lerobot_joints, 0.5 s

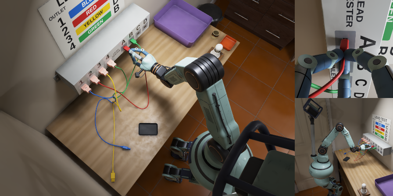R joints 37 27 125 -17 -68 41, 520 -330 1041, 93 -36 -7, -12 -48 87, 2, tips 0 -9 147, 7 4 147, -8 5 147. Torso joints 242. Base. Camera 267 280 1978, 9 -38 -92, -94 -33 4
{"j1.pos": 36.9, "j2.pos": 27.5, "j3.pos": 125.0, "j4.pos": -17.1, "j5.pos": -68.5, "j6.pos": 40.9, "grip.pos": 2, "thumb_x.pos": 0.0, "thumb_y.pos": -9.5, "thumb_z.pos": 146.8, "index_x.pos": 7.2, "index_y.pos": 4.4, "index_z.pos": 147.3, "middle_x.pos": -7.9, "middle_y.pos": 5.2, "middle_z.pos": 147.0, "t1.pos": 241.9, "forward.pos": 0.0, "left.pos": 0.0, "turn_left.pos": 0.0}

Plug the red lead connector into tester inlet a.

{"j1.pos": 36.2, "j2.pos": 28.5, "j3.pos": 122.4, "j4.pos": -16.5, "j5.pos": -66.8, "j6.pos": 41.0, "grip.pos": 0, "thumb_x.pos": 0.0, "thumb_y.pos": 3.1, "thumb_z.pos": 140.2, "index_x.pos": -8.2, "index_y.pos": -4.6, "index_z.pos": 136.7, "middle_x.pos": 7.2, "middle_y.pos": -3.9, "middle_z.pos": 137.4, "t1.pos": 241.9, "forward.pos": -0.3, "left.pos": 0.1, "turn_left.pos": 0.0}
